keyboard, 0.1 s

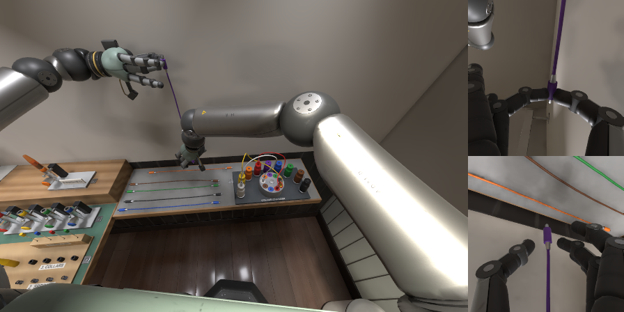R -185 526 492, -25 87 42, -82 3 -57, 30, tips 0 -25 145, 23 41 147, 0 23 147, -23 41 147. L -193 142 486, 100 0 9, -9 0 100, 4, tips 0 18 130, 23 -87 141, 0 -3 133, -23 -77 145. Base. Camera 1514, 0 72 69, 100 0 0

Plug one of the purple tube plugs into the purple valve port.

R> a2 x1 L> x4
